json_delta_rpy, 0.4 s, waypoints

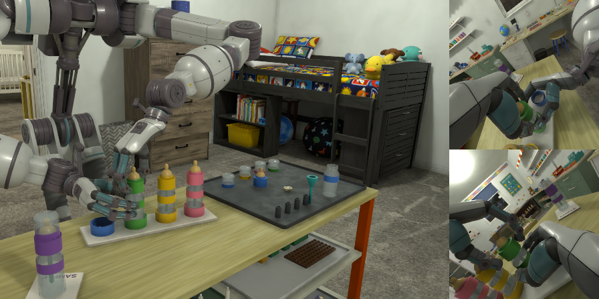R 591 -145 74, 64 73 -24, 75 -66 -1, 42, tips 22 27 153, 31 89 154, 6 90 154. L 588 -141 133, -2 1 -100, -27 96 1, 55, tips 22 -21 153, 29 -95 154, 5 -96 154. Base. Camera 1442 -705 509, -66 70 -27, 72 69 4

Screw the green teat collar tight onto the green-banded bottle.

{"right": {"position": {"x": 0.1, "y": 0.2, "z": 0.2}, "grip": 0.23, "thumb": {"thumb_x": 3.2, "thumb_y": 35.1, "thumb_z": -10.1}, "index": {"index_x": -0.8, "index_y": -23.3, "index_z": -6.7}, "middle": {"middle_x": 0.3, "middle_y": -13.2, "middle_z": -3.8}}, "left": {"position": {"x": 2.9, "y": -2.7, "z": 0.3}, "rotation": {"roll": -0.2, "pitch": -0.8, "yaw": 31.7}, "thumb": {"thumb_x": 0.1, "thumb_y": 0.4, "thumb_z": 0.0}, "index": {"index_x": 0.0, "index_y": 0.1, "index_z": 0.0}, "middle": {"middle_x": 0.0, "middle_y": -0.5, "middle_z": 0.0}}}
